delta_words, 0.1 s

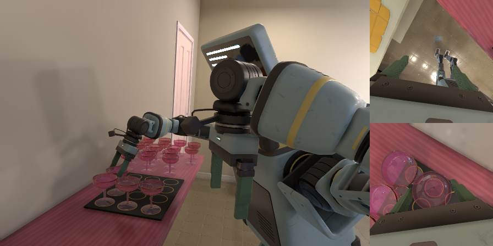R -267 359 985, -37 90 -23, -54 0 84, 94. L 89 193 430, 0 100 0, -22 0 98, 110. Base. Camera 465, 1 14 99, 100 -6 0

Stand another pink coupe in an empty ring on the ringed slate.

R down 1 tipaway 0 open 9 L right 0
